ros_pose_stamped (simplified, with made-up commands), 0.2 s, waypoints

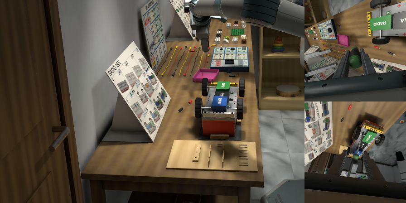R 544 -165 316, 0 66 -75, -100 0 0, 52. L 538 -40 296, -12 -67 -73, 14 72 -68, 30. Base. Camera 718 1789 760, 3 -93 -36, -100 -1 -6
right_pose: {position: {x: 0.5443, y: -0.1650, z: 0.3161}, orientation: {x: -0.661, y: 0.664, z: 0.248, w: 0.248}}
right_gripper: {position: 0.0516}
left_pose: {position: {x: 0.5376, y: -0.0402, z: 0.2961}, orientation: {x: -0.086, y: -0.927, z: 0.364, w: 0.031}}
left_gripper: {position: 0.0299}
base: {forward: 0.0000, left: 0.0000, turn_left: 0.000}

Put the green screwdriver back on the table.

right_pose: {position: {x: 0.5445, y: -0.1082, z: 0.3170}, orientation: {x: -0.661, y: 0.664, z: 0.244, w: 0.249}}
left_pose: {position: {x: 0.5439, y: -0.0408, z: 0.2968}, orientation: {x: -0.001, y: -0.922, z: 0.387, w: -0.004}}
left_gripper: {position: 0.0188}
base: {forward: 0.0001, left: -0.0001, turn_left: -0.001}
